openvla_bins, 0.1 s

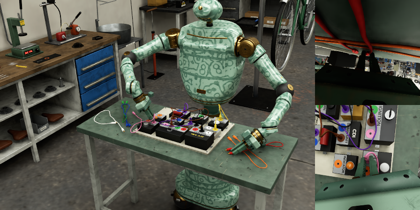R -28 74 2024, 52 82 24, -26 42 -87, 11. L 384 231 1791, -79 59 14, 15 42 -90, 12. Base. Camera 1877, -5 -90 -43

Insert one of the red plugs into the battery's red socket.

128 128 128 128 128 128 0 128 128 128 128 128 128 0 128 128 128
